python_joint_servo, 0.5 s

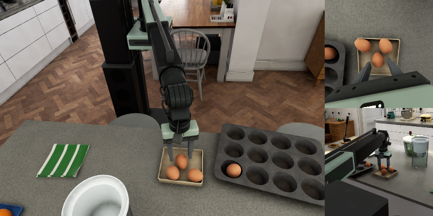R joints 73 346 0 -88 2, 301 -838 967, 1 -3 -100, -97 -26 -1, 55. Torso joints 723. Camera 347 -1276 1571, -16 74 -65, 99 16 -7
arm.servo_j([1.281, 0.346, 0.005, -1.538, 0.026])
arm.gripper.move(0.055)
torso.move(0.723)

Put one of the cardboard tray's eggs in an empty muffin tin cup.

arm.servo_j([1.281, 0.345, 0.005, -1.537, 0.026])
torso.move(0.709)
